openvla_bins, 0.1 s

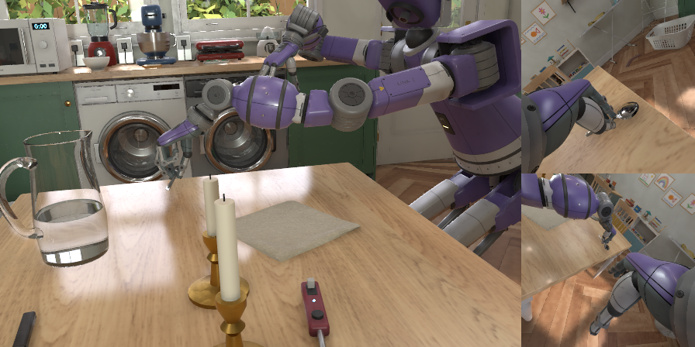R 58 -233 1360, 4 95 30, -81 21 -55, 96, tips 15 -12 123, 21 106 124, 4 106 125, -13 107 122. L -205 -2 1147, -4 95 30, 100 4 1, 2, tips 15 -37 125, 24 -52 126, 6 -55 125, -10 -41 59. Camera 375, -4 -95 -30

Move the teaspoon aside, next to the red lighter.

128 128 128 128 128 128 255 128 128 128 128 128 128 128 128 128 128 128 128 129 122 126 128 128 128 0 128 128 128 128 128 128 128 128 128 128 128 128
